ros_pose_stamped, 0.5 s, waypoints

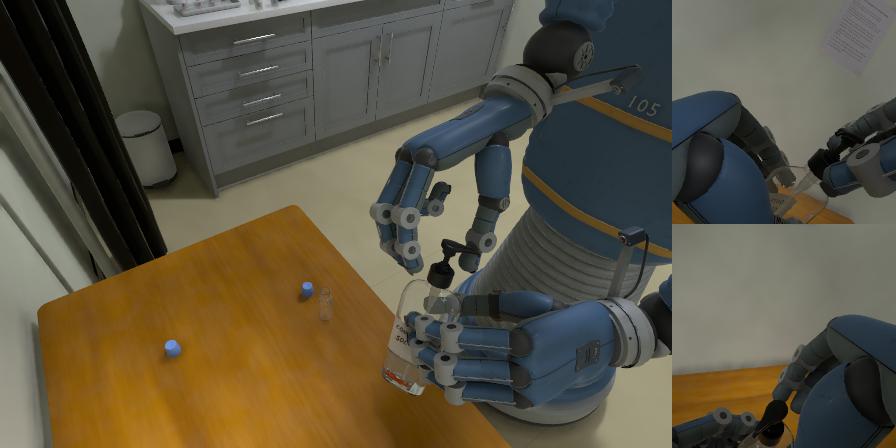R 716 51 288, 37 41 -83, 88 -43 18, 60, tips 26 32 198, 42 117 200, 11 118 199, -18 64 107. L 745 84 203, 46 -82 -34, -88 -35 -33, 39, tips 27 -40 198, 37 -105 199, 7 -104 199, -22 -102 194. Camera 1026 271 679, -40 -61 -69, -84 55 0
right_pose: {position: {x: 0.7157, y: 0.0507, z: 0.2877}, orientation: {x: -0.798, y: -0.528, z: -0.282, w: 0.072}}
right_gripper: {position: 0.0599}
right_thumb: {thumb_x: 0.0261, thumb_y: 0.0319, thumb_z: 0.1980}
right_index: {index_x: 0.0415, index_y: 0.1174, index_z: 0.1996}
right_middle: {middle_x: 0.0110, middle_y: 0.1179, middle_z: 0.1993}
right_ring: {ring_x: -0.0182, ring_y: 0.0644, ring_z: 0.1067}
left_pose: {position: {x: 0.7450, y: 0.0844, z: 0.2030}, orientation: {x: 0.622, y: -0.535, z: 0.537, w: 0.198}}
left_gripper: {position: 0.0391}
left_thumb: {thumb_x: 0.0271, thumb_y: -0.0399, thumb_z: 0.1979}
left_index: {index_x: 0.0370, index_y: -0.1053, index_z: 0.1990}
left_middle: {middle_x: 0.0074, middle_y: -0.1045, middle_z: 0.1994}
left_ring: {ring_x: -0.0219, ring_y: -0.1024, ring_z: 0.1936}

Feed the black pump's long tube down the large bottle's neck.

right_pose: {position: {x: 0.7156, y: 0.0617, z: 0.2937}, orientation: {x: -0.818, y: -0.540, z: -0.200, w: -0.021}}
right_gripper: {position: 0.0602}
right_thumb: {thumb_x: 0.0259, thumb_y: 0.0322, thumb_z: 0.1981}
right_index: {index_x: 0.0415, index_y: 0.1177, index_z: 0.1996}
right_middle: {middle_x: 0.0111, middle_y: 0.1178, middle_z: 0.1991}
right_ring: {ring_x: -0.0182, ring_y: 0.0645, ring_z: 0.1070}
left_pose: {position: {x: 0.7496, y: 0.0858, z: 0.2048}, orientation: {x: 0.609, y: -0.549, z: 0.546, w: 0.172}}
left_gripper: {position: 0.0241}
left_thumb: {thumb_x: 0.0282, thumb_y: -0.0631, thumb_z: 0.1927}
left_index: {index_x: 0.0368, index_y: -0.0913, index_z: 0.1952}
left_middle: {middle_x: 0.0081, middle_y: -0.0978, middle_z: 0.1973}
left_ring: {ring_x: -0.0218, ring_y: -0.0997, ring_z: 0.1928}
